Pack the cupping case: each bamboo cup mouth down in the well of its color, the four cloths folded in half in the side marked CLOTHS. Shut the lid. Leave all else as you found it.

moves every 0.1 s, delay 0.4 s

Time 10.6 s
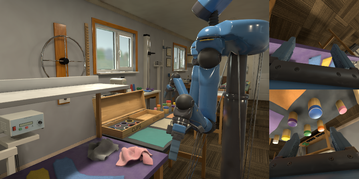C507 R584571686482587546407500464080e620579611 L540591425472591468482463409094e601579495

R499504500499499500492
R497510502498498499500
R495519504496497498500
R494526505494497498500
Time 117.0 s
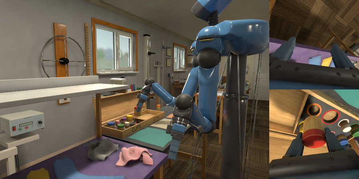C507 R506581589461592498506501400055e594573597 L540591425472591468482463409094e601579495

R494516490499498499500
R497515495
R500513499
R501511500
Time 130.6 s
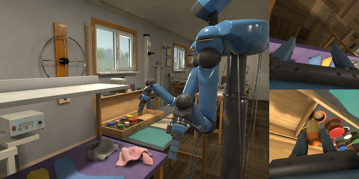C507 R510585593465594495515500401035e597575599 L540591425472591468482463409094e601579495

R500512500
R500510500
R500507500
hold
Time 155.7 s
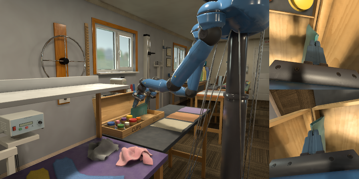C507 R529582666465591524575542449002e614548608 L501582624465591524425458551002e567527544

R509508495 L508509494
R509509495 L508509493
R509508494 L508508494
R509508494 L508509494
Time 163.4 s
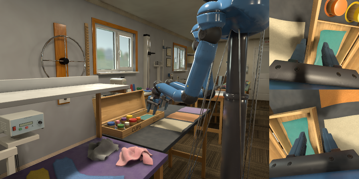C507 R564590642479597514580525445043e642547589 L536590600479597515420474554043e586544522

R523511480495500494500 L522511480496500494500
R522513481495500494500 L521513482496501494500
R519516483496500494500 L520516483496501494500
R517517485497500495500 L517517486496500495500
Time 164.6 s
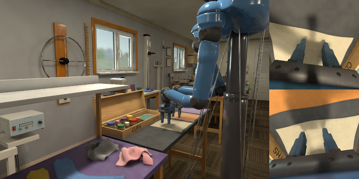C507 R589605620499600500582501442043e659541581 L560605580499600500418500557043e595548507

R500504500 L500505500
R500504500 L500504500
R500504500 L500503500
R500503500 L500503500
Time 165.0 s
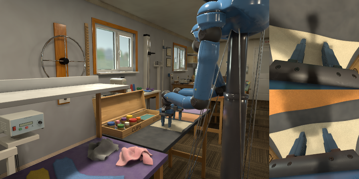C507 R590610620500600500582500442043e660541581 L561610579500600500418500557043e596549507

R500502500
hold
hold
R500501500500500500497 L500502500500500500497
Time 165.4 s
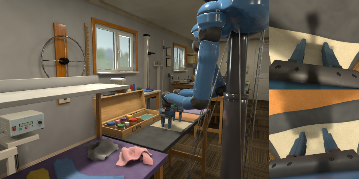C507 R590611620500600500582500442043e659541581 L561611579500600500418500557043e596548507

hold
hold
hold
L500502500500500500497
R500501500500500500497
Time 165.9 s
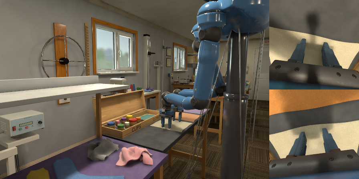C507 R590612620500600500582500442043e659541581 L561612579500600500418500557043e596548507

L500502500500500500497
R500501500500500500497
L500502500500500500497
R499501500500500500497
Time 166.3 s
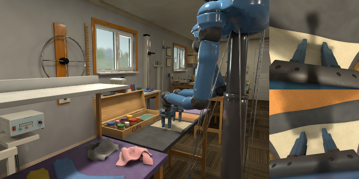C507 R590612620500600500582500442038e659541581 L561612579500600500418500557039e596548507

L500502500500500500497
R500501501500500500497
L500502500500500500497
R500501500500500500497
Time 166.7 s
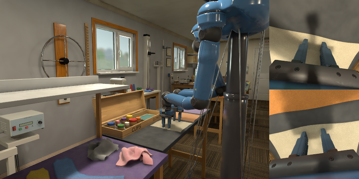C507 R590612620500600500582500442033e660541581 L561612579500600500418500557034e596548507

L500502500500500500497
R500501500499500500497
L500502500500500500497
R499502500500500500497
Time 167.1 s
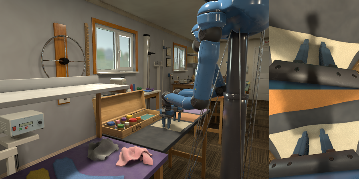C507 R590612620500600500582500442028e659541582 L561612579500600500418500557030e596548507

L500502500500500499497
R500501500500500500497
L500502500500500500497
R500502500500500500497
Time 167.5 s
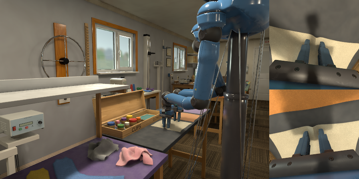C507 R590612620500600500582500442023e659541582 L561611579500600500418500557025e596548507

L500502499500500500497
R500501500500500500497
L500502499500500500497
R500502500499500500497
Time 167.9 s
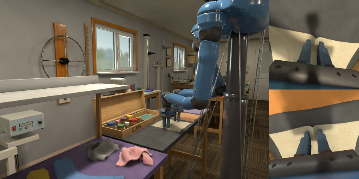C507 R590612620500600500582500442018e659541582 L561611579500600500418500557020e595548507

L500502499499500500497
R501501500500500500497
L500502499500500500497
R501502500500500499497
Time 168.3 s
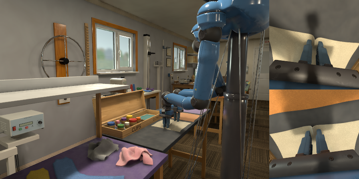C507 R590612620500600500582500442013e659541582 L561611579500600500418499557016e596548507

L500502499500500500497
R501502500500500500497
L500502499499500500497
hold
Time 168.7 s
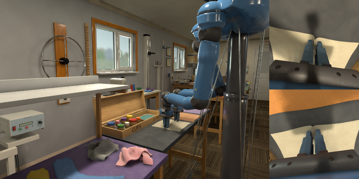C507 R590612620499600500582500442006e659541581 L561611579500600501418499557012e596548507

hold
hold
R501502500500500499508
hold
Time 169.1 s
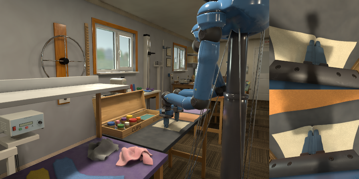C507 R590612620499600500582501442003e659541581 L561611579500600500418499557003e596548507

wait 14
R501501500500500500492 L500502499500500500497
hold
hold
hold
hold
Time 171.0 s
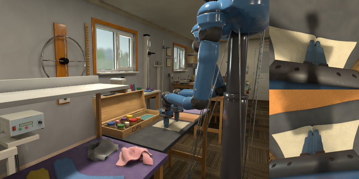C507 R590612620500600500582500442003e659541582 L561611579500600500418500557003e596548507

hold
R501500500 L500501499
R501498500 L500498499
R501494500 L500495499
R501491500 L500491499
R501489500 L500489499
R500489500 L500489499
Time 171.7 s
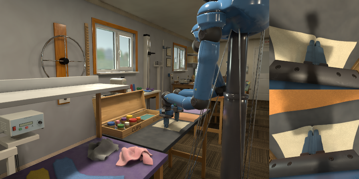C507 R590611620500600500582501442002e659541581 L561611579500600501418499557002e596549507

R500489500 L500489500
R500488501 L500489500
R500487501 L499487500
R499486501 L499486500
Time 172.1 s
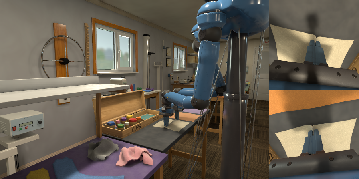C507 R590608620500600500582500442002e660541581 L561608579500600501418499557002e596549506

R499484501 L499484500
R499483501 L499483500499500500500
R499483501 L498483501
R498483502500499499500 L497483501
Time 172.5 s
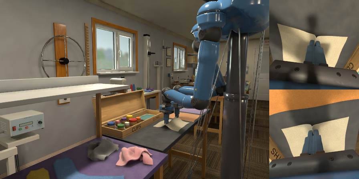C507 R590603620500600500582500442002e660541581 L561603579500600501418499557002e596549507

R497483502 L497482501
R497483502 L497483501
R497482503 L496483502
R495481505501500501500 L495481504500500501500
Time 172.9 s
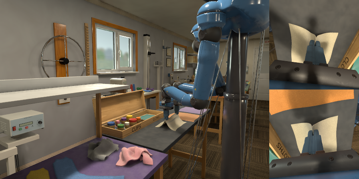C507 R590595620500600500582500442002e660541581 L561596579500600500418500557002e595548508

R492481507501500502500 L492480506501500502500
R490481509502500503500 L490481507502499503500
R487481510503500504500 L487482510503499504500
R486482511504500505500 L486482511503500505500
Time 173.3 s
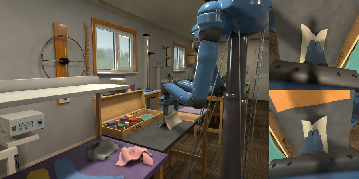C507 R588588621500600500582500443002e657542582 L559588580500600500418500557002e594548510

R485484513504499505500 L485484512503500506500
R485485514504499505500 L484485513504500506500
R484486515504500506500 L484486514504500506500
R483488516504500506500 L483487515504500506500
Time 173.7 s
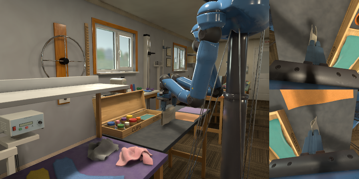C507 R584579625495600503582505443002e653544584 L555579583496600503417495556002e592547514

R483489517505500506500 L483489516504500507500
R483490517505500506500 L483490517504499507500
R482491517505500507500 L482491517504499507500
R481493517504500506500 L481493516504500507500
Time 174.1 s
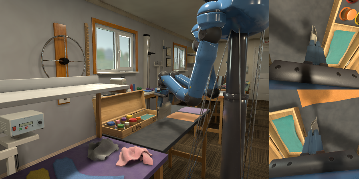C507 R577573631487599509582515444002e647546587 L548573589488599509418485556002e589546518

R481495516504500505500 L480495515504500506500
R480497515504500505500 L480497514503500505500
R479498515503500504500 L479498514503500504500
R479498515502500504500 L479499514503500504500
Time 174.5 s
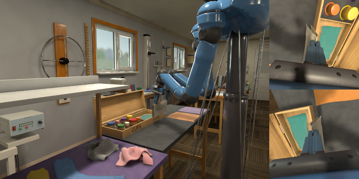C507 R569568638478596515580527446002e642547590 L541568597478596515420474554002e587544523

R479499514502500504500 L479499514502500504500
R480499514503500503500 L479500513502500503500
R480499514502500502500 L479499513502500502500
R480499514501500502500 L479500513501500502500
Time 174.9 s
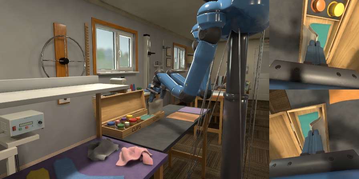C507 R560567645471594520578535447002e636549593 L532567603471594519422465552002e584542527

R480500514 L479501513501500502500
R480502514501500501500 L479502513
R480503513 L480503513
R481504513501500501500 L480504513501500501500
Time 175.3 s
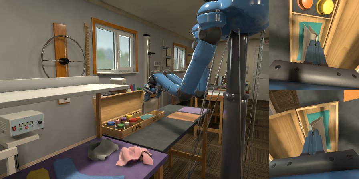C507 R551567651467592522576539449002e629549598 L523566609467592522424461551002e580539531

R483505512 L482505512
R485506511 L484506510
R487506509 L487507508
R489506507 L489507507
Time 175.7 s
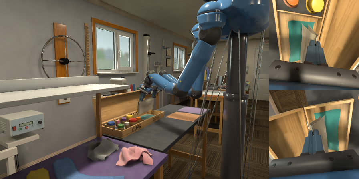C507 R541568658466591523576541449002e620549604 L512568616466591523425459551002e574534538

R491507506 L491508505
R493508506 L492509505
R494510505 L494510504
R495510504 L494510503
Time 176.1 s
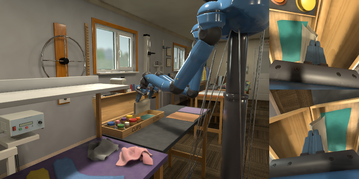C507 R535570662465591523575542449002e616549607 L506570620466591524425458551002e570531541

R496510503 L495510503
R496509503 L496509502
R497506502 L497507501
R499503501 L498504501
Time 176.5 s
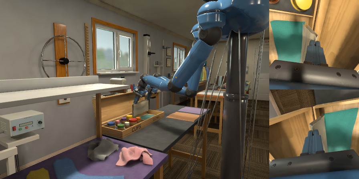C507 R531574664465591523575542449002e614548608 L503574623466591524425458551002e568528543

R500501501 L499501500
hold
hold
hold
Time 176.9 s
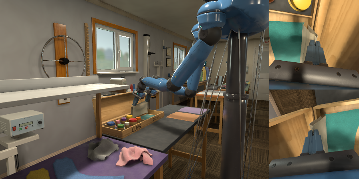C507 R529578666465591523575542449002e613548609 L501578624466591524425458551002e567527544

hold
hold
hold
hold
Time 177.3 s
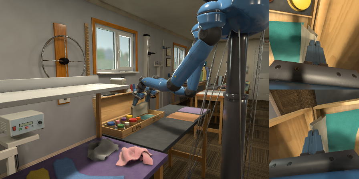C507 R529578666465591523575542449002e613548609 L501578624466591524425458551002e567527544

hold
hold
hold
R500501500 L499501500
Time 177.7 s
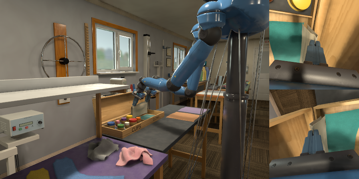C507 R529578666465591523575542449002e613548609 L501578624466591524425458551002e567527544

R499503501 L498503501
R499504501 L498504501
R499505501 L499505500500500501500
R502506499 L502506498
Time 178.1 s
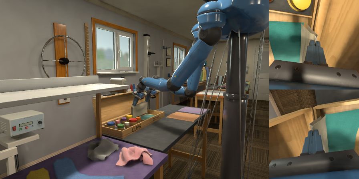C507 R529578666465591523575542449002e613548609 L501578624466591524425458551002e567527544

R504506497 L504506497
R506505497 L505505496
R507505496 L506505496
R507506495 L507507495
